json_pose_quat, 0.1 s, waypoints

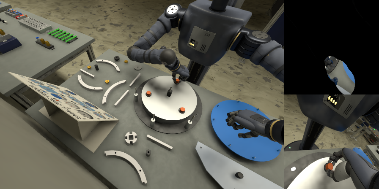R 300 17 84, -1 -1 -100, -85 53 0, 16, tips 14 32 124, 24 63 125, 7 62 125, -10 43 56, -22 42 51. L 450 357 178, 0 0 -100, 51 86 0, 33, tips 14 -23 124, 23 -71 125, 6 -71 125, -10 -40 66, -21 -39 60. Base. Camera 837 219 641, -45 -40 -80, -68 73 1
{"right": {"position": [0.300, 0.017, 0.084], "rotation": [0.004, 0.484, -0.875, 0.002], "gripper": 0.016, "thumb": [0.014, 0.032, 0.124], "index": [0.024, 0.063, 0.125], "middle": [0.007, 0.062, 0.125], "ring": [-0.010, 0.043, 0.056], "little": [-0.022, 0.042, 0.051]}, "left": {"position": [0.450, 0.357, 0.178], "rotation": [0.002, 0.262, 0.965, 0.001], "gripper": 0.033, "thumb": [0.014, -0.023, 0.124], "index": [0.023, -0.071, 0.125], "middle": [0.006, -0.071, 0.125], "ring": [-0.010, -0.040, 0.066], "little": [-0.021, -0.039, 0.060]}, "base": [0.000, 0.000, 0.000]}

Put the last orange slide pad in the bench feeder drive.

{"right": {"position": [0.300, 0.017, 0.080], "gripper": 0.001, "thumb": [0.016, 0.052, 0.117], "index": [0.022, 0.053, 0.122], "middle": [0.006, 0.052, 0.120], "ring": [-0.010, 0.042, 0.056], "little": [-0.021, 0.041, 0.052]}, "left": {"position": [0.450, 0.357, 0.177], "rotation": [-0.001, 0.257, 0.966, 0.003], "thumb": [0.015, -0.023, 0.124], "index": [0.024, -0.070, 0.125], "little": [-0.021, -0.040, 0.059]}}
